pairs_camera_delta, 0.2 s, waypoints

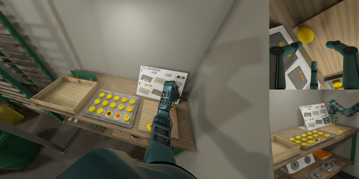R 299 121 778, 0 71 71, -94 25 -25, 71, tips 0 -44 153, 38 22 152, -38 22 152. Base. Head 47 45. Camera 1518, 0 -71 -71

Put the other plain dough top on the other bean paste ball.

position x=+34 y=+7 z=+10 rotation rx=+0.1 ry=+2.5 rz=+1.8 grip=+1 index index_x=+0 index_y=+0 index_z=+0 middle middle_x=-1 middle_y=+0 middle_z=+0 | base forward=+0 left=+0 turn_left=+0.0
